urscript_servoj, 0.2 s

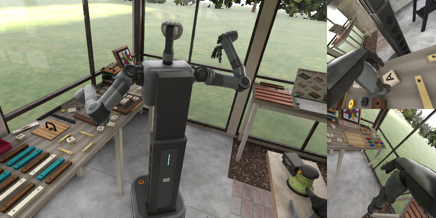R joints -27 73 70 125 93 -98 15, 362 -486 1296, 0 0 -100, 100 0 0, 96, tips 17 -13 122, 29 106 123, 6 107 125, -18 107 121. L joints -55 41 33 131 92 -101 -108, 141 417 914, 0 0 -100, 23 97 0, 54, tips 17 -11 123, 27 -82 125, 6 -82 125, -13 -41 66. Torso joints 745. Base. Camera -1075 324 1744, 83 -24 -51, -23 -97 8
servoj([-0.4626, 1.2695, 1.2189, 2.1894, 1.6222, -1.7104, 0.2657]) # right
rq_move(0) # right
set_thumb([0.017, -0.013, 0.122]) # right
set_index([0.029, 0.106, 0.123]) # right
set_middle([0.006, 0.107, 0.125]) # right
set_ring([-0.018, 0.107, 0.121]) # right
servoj([-0.9559, 0.7159, 0.5714, 2.2837, 1.6025, -1.7544, -1.8893]) # left
rq_move(112) # left
set_thumb([0.017, -0.011, 0.123]) # left
set_index([0.027, -0.082, 0.125]) # left
set_middle([0.006, -0.082, 0.125]) # left
set_ring([-0.013, -0.041, 0.066]) # left
set_torso([0.745])
set_base([0.000, 0.000, 0.0000])

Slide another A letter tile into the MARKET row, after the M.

servoj([-0.9534, 0.7127, 0.5485, 2.2705, 1.5834, -1.7402, -1.9010]) # left
set_thumb([0.017, -0.012, 0.123]) # left
set_index([0.026, -0.082, 0.125]) # left
set_base([0.000, 0.000, -0.0002])
